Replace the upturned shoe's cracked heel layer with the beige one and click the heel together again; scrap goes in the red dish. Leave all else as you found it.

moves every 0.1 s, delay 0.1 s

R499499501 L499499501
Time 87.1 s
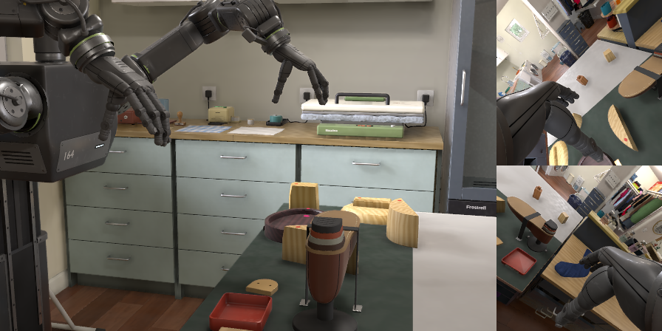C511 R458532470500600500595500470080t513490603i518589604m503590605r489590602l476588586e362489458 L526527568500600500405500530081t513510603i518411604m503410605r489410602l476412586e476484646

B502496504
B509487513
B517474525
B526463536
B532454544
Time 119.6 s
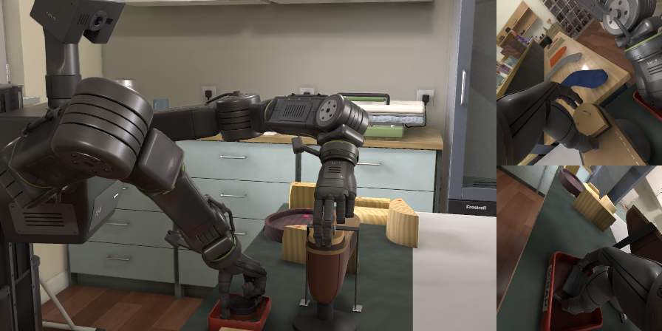C511 R496610497500600501568499574047t512508605i520568606m505567606r492534555l482533550e458522423 L531574486501600498525502597063t512500604i520425606m505425606r492465548l481465544e495536568

Rt502525495i499489498m500489497 Lr500501502l501501504
R499496501l501500498 L499496501r500502503l500501503
R499491501t501524495i499487498m500487497r500500498l501500498 L499491501r500501503
R500483501500501500500r500500498 L498483502r500500504l500500501
R500476501500504500500r500500498l500500498 L498476503l501501502
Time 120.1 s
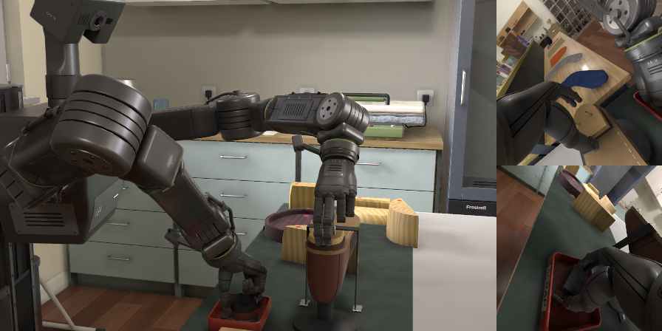C511 R496609497501600501568499574044t513511604i520568605m505567605r492534552l483533547e457522423 L532573486501600498526501597065t512500604i520422605m505422605r492467554l481467548e495535568

R503467500500508500500 L499474509
R506458500500514500500r500500498l500500498 L500479519
R508452499500519500500 L501485534e505490531
R509449500500522500500 L501489548e507492546
R510449499500524499500r500501498l500501499 L502489559501500501500e505492553
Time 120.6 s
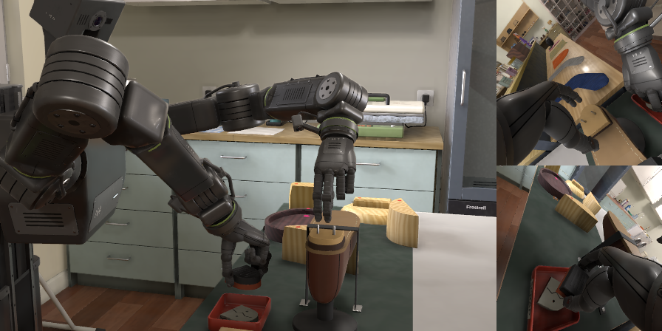C511 R498594496501600501579499562044t513511605i520567605m505567605r492534549l482533544e452511425 L532564492501600498525502597065t512500604i520422605m505422605r492466556l482468550e495531572

R510448499499524500500e482475508 L502489565e502494556
R510449498499524500500 L502489564
R511450498499523500500e487480510 L502490560502500501500
R515455497500523500500r499501499l500501499e494486509 L501492550
R520462497500523500500e503491510 L501494537
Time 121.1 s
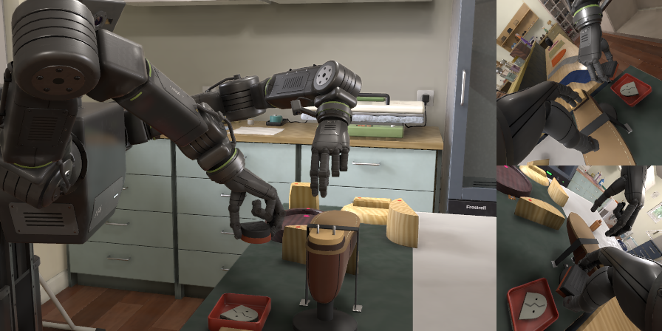C511 R503574495501600500595499532043t513511605i520567605m505567605r492534548l482534544e444500428 L533560517501600499525501597065t512500604i520422605m505422605r492466556l482468550e496529594

R528471495500523500500e513498509 L500496523
R535480492500523500500e522505509 L500498512
R541488490499523499500e530511509
R545494489499523499500e535516510
R545498490500522499500e536518511
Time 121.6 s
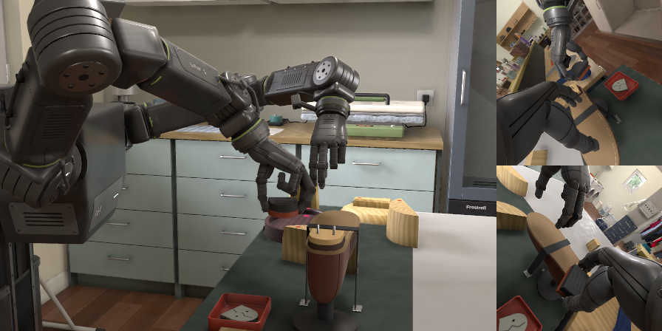C511 R516564492501600500600499500043t513511605i520567605m505567605r491535547l482535543e448499432 L533559524500600500525500597065t512500604i520422605m505422605r492466556l482468550e495528602

R543501491500520499500e533515513
R534504493500516499500e526511513
R522508495500511499500
R511509497
hold
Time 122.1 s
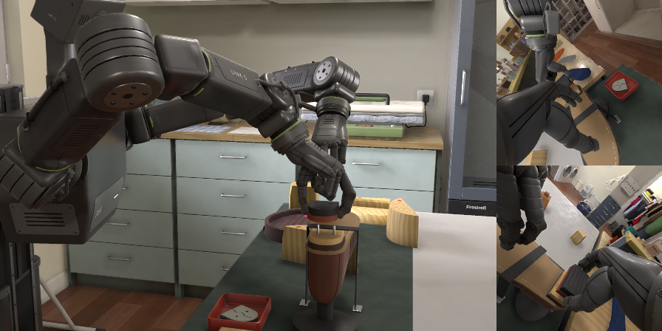C511 R531565489501600500597499476043t513511605i520567605m505567605r491535547l482535543e460504436 L534559524500600500525500597065t512500604i520422605m505422605r492466556l482468550e495528602

R500503500
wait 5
L498499500
R498499500
Rt501524495i500488499m499487497r500501500
hold
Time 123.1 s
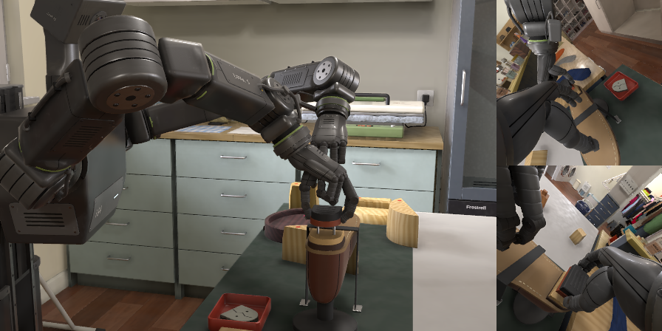C511 R532567489501600500597499476043t513511605i520567605m505567605r491535547l482535543e461505437 L533559524500600500525500597065t512500604i520422605m505422605r492466556l482468550e495528602

hold
R500501500499501500500
R500503499498501501500
R500506499
R500506500
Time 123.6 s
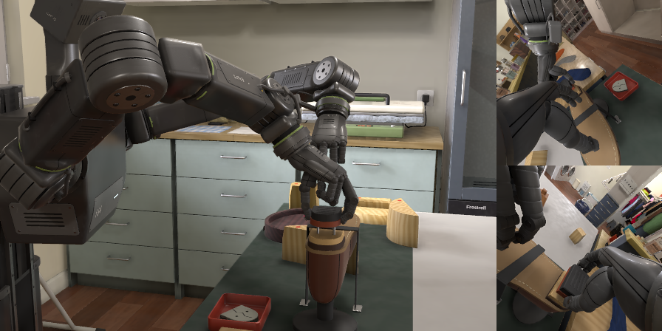C511 R532567489501600499597499475043t512511605i521567606m505567605r491536547l482535543e461505437 L533559524500600500525500597065t512500604i520422605m505422605r492466556l482468550e495528602

R499505500
hold
hold
hold
R499502501
